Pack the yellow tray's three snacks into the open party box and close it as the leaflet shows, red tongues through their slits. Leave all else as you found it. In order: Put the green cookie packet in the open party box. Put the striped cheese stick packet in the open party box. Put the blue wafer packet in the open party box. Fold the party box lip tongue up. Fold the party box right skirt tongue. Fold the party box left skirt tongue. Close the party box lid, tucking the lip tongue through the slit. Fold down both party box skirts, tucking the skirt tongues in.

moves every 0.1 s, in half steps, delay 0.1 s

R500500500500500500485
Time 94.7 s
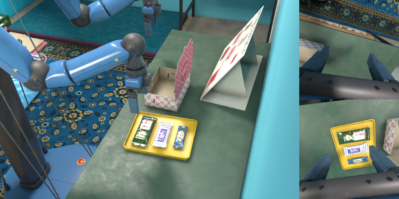C541 R477691468500600500527500596094e400651458 L488691592500600500526500596094e416656567

R498502496500504500500 L501502494498496500500
R495504491500510500500 L502506486494488497500
R490510481500518500500 L501512472490478495500
R487514470500528500500 L502518460485466494500
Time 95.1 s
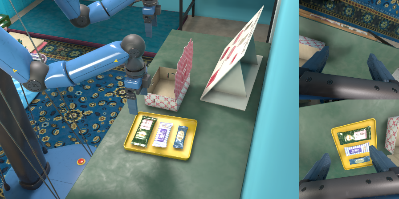C541 R476693465500600500534500594081e399652457 L488693589502600496517503598094e415657566

R484518462500536500500 L504522446479454494500
R479524455500542500500 L505524438473444493500
R477524455500546500500 L503522434470442495500
R476522457500546500500 L501518434468442497500
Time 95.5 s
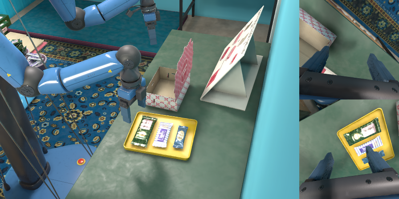C541 R472697456500600500561500579079e394654454 L489698576511597480479522595094e409659564

R476522457500544500500 L501516434466442500500
R474522459498542500500 L499512436465442504500
R476520461498542500500 L497508437463444508500
R476520463500542500500 L497504439461446510500
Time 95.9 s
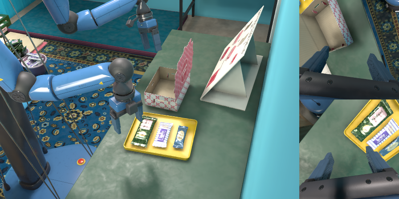C541 R467702447500600500584500554079e388657451 L489701561521590462441543568094e401661561

R474518465500540500500 L496500443460446512500
R473518467500540500500 L494498445460448516500
R473518467500540500500 L494494447460450518500
R473518469500538500500 L493492449460452520500
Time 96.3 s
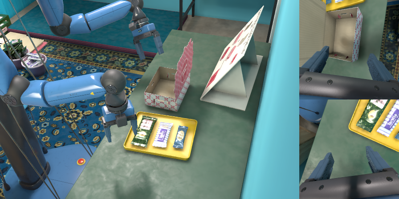C541 R461707440500600500597500526079e382658449 L488700549529579447416548525094e394662559

R473516471498538500500 L491490453457454524500
R473516471498538500500 L491488455457454525500
R473514473500538500500 L490486459457456525500
R471514475500538500500 L490484461457458527500
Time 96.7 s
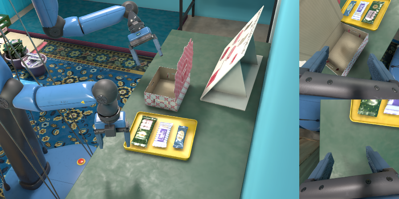C541 R455710434500600500600500497079e377660449 L486698539536566435407532480094e387662557

R474512477500534500500 L490486465459462528500
R478512480500528500500 L491486471463468524500
R484508484500522500500 L494488479472476517500
R487506491500516500500 L498492486481484512500
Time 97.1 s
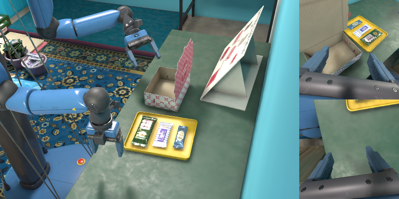C541 R450713429500600500597500474079e373661448 L484695532542555428412505452094e382662556

R492504495500508500500 L499496492489490507500
hold
hold
hold
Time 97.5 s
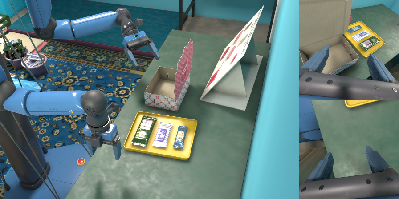C541 R449713428500600500596500471079e372661448 L484694531544553427414500448094e380662555

B501504500
B504513500
B508526501
B512538501
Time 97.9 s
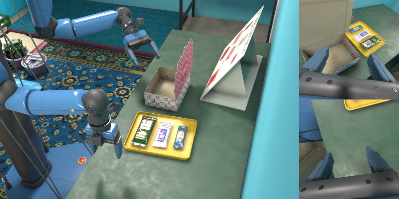C541 R451713432500600501596500471079e375661453 L486694535544553428414501448094e384662560

B514548501
B516555502
B517558502
B518557501
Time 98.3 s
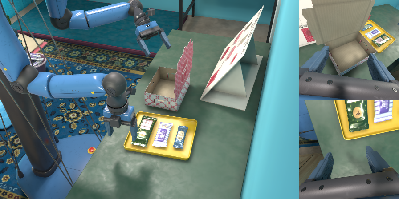C541 R466713455500600500596500471079e388661474 L500695558544553428415500448094e396662581

B517554501
R498500496500500500500 B515548501
B512539501
B508528501
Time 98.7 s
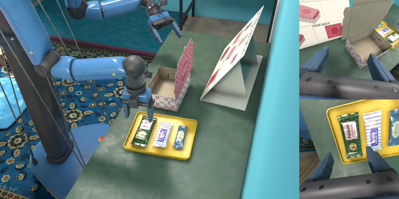C541 R478713474500600500596500472079e400661493 L512695577544553428415500448094e408662600

B505516501
hold
hold
L497496492500500500500
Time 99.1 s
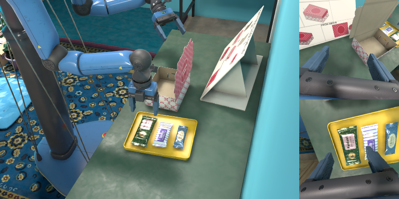C541 R480713477500600500596500472079e403661497 L514694581545553428415500448094e410662604

hold
hold
hold
hold
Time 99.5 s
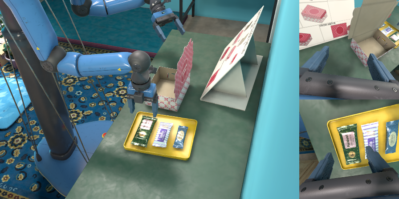C541 R480713477500600500596500472079e403661496 L514694581544553428415500448094e410662603

hold
hold
hold
R500508498500500500496
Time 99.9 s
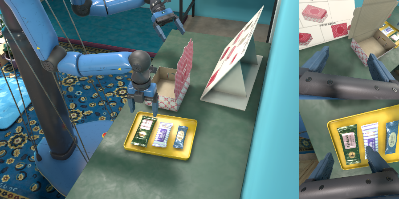C541 R480713477500600500596500472079e403661496 L514694580545553428415500448094e410662604

R498516496
R497530490
R496542483
R496550481500502500500
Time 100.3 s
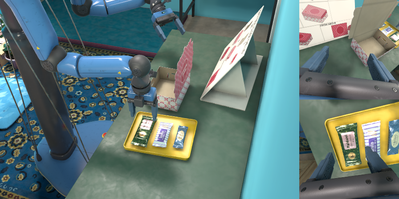C541 R479720475500600500596500472075e403661496 L514694581545553428415500448094e410662604

R498554484
R497552488
R497546492
R498536498
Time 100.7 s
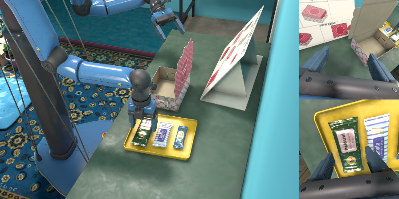C541 R479731472500600500596501471075e404661495 L514694580545553428415500448094e410662603

R500526500
R500516500
R500510500
hold
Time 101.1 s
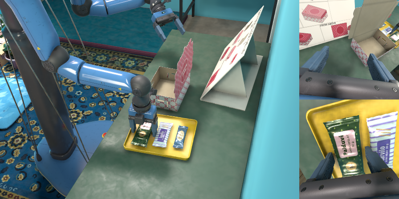C541 R479735472500600500596500471075e404660495 L514694581545553428415500448094e410662604

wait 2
R500500500500500500460
R500500500500500500460
R500500500500500500460
R500500500500500500465
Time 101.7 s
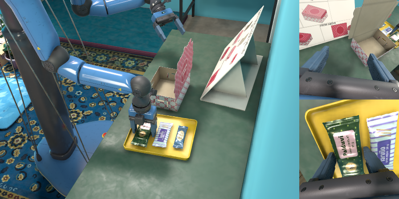C541 R479736472500600500596500471054e404660495 L514694581545553428415500448094e410662604

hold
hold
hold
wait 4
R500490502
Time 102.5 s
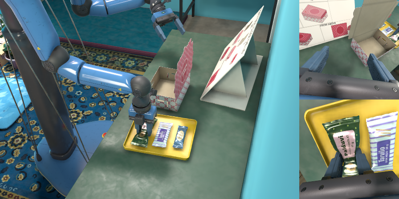C541 R479736472500600500596500471033e404660495 L514694581545553428415500448094e410662604

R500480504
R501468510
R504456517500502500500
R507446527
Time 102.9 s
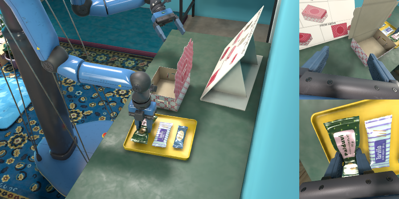C541 R480729474500600500596500471036e403661496 L514694580545553428415500448094e410662604

R512438538500502500500
R518438552500502500500
R523444565500504500500
R528454575
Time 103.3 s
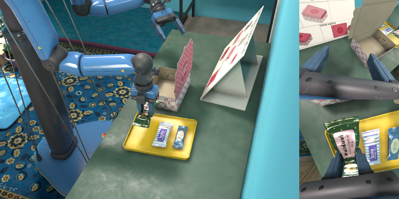C541 R483716485500600499595499469033e404661498 L514694580545553428415500448094e410662604

R531466584502502502500
R534480590502504500500
R538492593
R538498593500502500500
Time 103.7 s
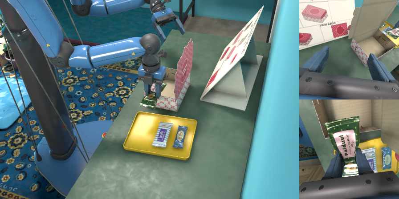C541 R491711505500600500594500466033e411659501 L514694580545553428415500448094e410662603

R538502591
R535502582502502500500
R530502572
R524504557
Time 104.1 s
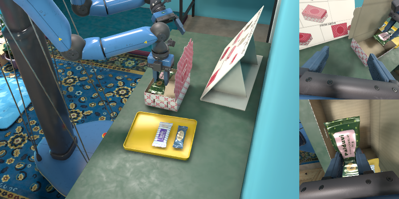C541 R499711523499600500594500465033e421655507 L514694581545553428415500448094e410662604

R520504542
R513502528
R508500519
hold
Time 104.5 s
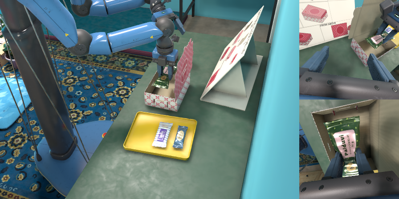C541 R502712530500600500594500465033e425653510 L514694581545553428415500448094e410662604

R500500502
R500500500
hold
hold
hold
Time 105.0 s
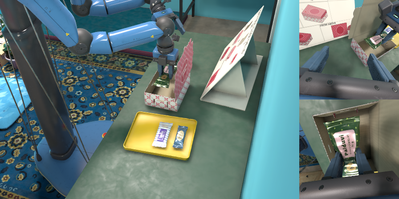C541 R503712530500600500594500465033e425653510 L514694581545553428415500448094e410662603

hold
R500510500
R500522500
R500538500500502500500
R500554500
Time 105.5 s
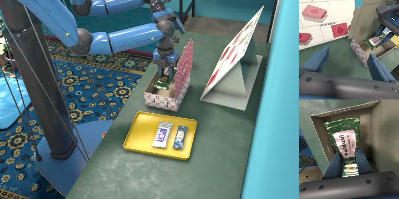C541 R503717530500600500594500465033e426653510 L514694581545553428415500448094e410662604

R502566500
R502568500
R500558500
R498544500
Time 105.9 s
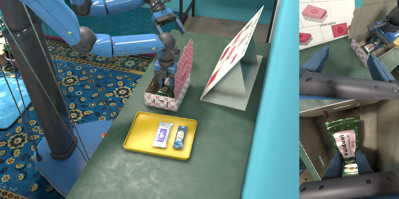C541 R503732530499600500593501464033e428652511 L514694581545553428415500448094e410662603

R500526500
R500514500500500498533
hold
hold
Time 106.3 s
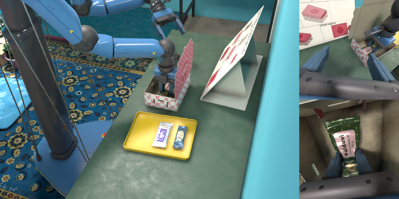C541 R503736530500600500593500464033e429651511 L514694581545553428415500448094e410662603

R500500502
hold
hold
hold
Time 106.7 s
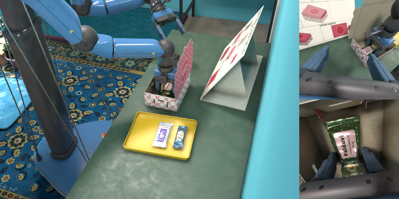C541 R503736530500600500593500464066e429651511 L514694581545553428415500448094e410662603

hold
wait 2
R500490500
R500478498
R498464498
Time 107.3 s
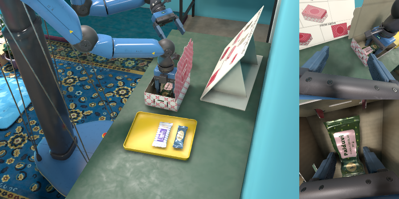C541 R503734530500600500593500464066e429651511 L514694581545553428415500448094e410662604

R496452496
R493444487
R489438475
R482438462
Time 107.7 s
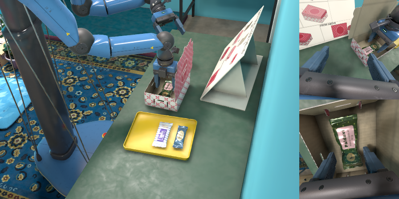C541 R502723528501600500593500464066e424654509 L514694581544553428415500448094e410662604

R476444447502498500504
R469458430504498500500
R463470417506498499500
R460482407506496499500
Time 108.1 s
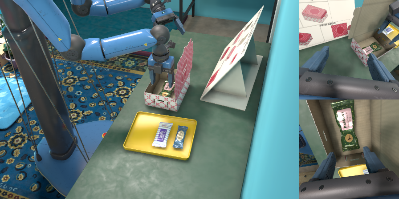C541 R496712516501600503594500465070e415658503 L514694581544553428415500448094e410662604

R460492403508496499500
R466500402508496499500
R476506405508494497500
R494510411508494497500
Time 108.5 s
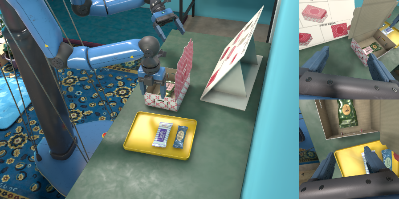C541 R488711494503600509595500468070e407660497 L514694581545553428415500448094e410662604

R507512416508496499500
R522514428508496499500
R531516439506496497500
R533516453504498496500
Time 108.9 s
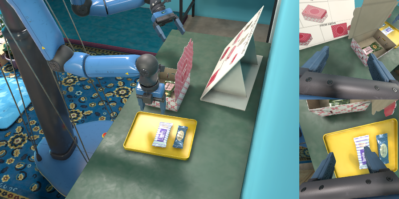C541 R490714477504598517596501472070e413658492 L514694581545553428415500448094e410662604

R534514465504498498500
R529510477
R520506486
R509502493500500498500
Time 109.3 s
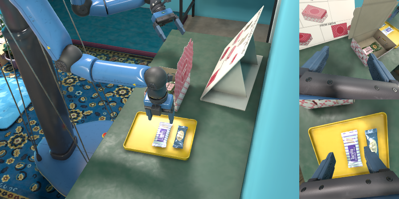C541 R497717470505598520596500473070e420655488 L514694580545553428415500448094e410662603

hold
R498500500500500500500
R500500500
hold
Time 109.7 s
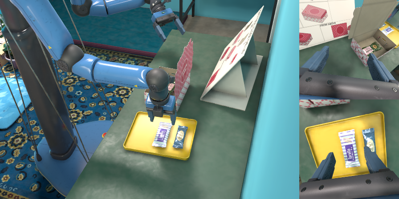C541 R498717470505598520596500474070e420655487 L514694581545553428415500448094e410662603

R500500500500500500497
R498508500
R498518498
R498532496
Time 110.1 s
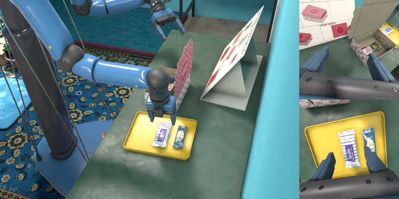C541 R498718470505598520596500474067e420655487 L514694581545553428415500448094e410662604

R496544496
R496550496
R498550496
R498542498
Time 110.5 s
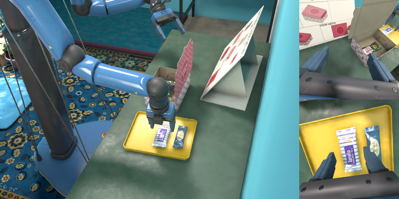C541 R497728469505598520596500474067e422654486 L514694581545553428415500448094e410662603

R500530500
R500518500
R500510500
R498506500500502500500
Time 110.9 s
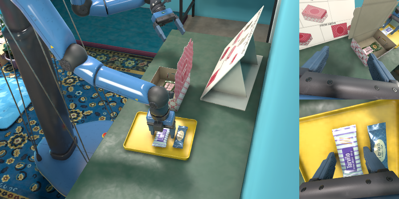C541 R497734468505598520596500474067e423653486 L514694581545553428415500448094e410662603

hold
hold
R500500500500500500461
hold
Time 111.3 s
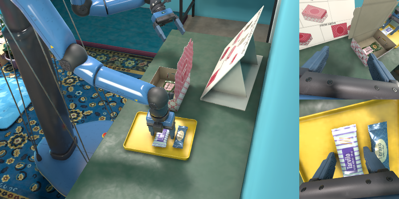C541 R497735468506598520596500473067e423653486 L514694581545553428415500448094e410662604

hold
hold
hold
hold
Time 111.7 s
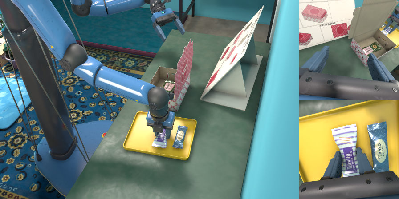C541 R497735468505598520596500473029e423653486 L514694581545553428415500448094e410662604

hold
hold
hold
hold
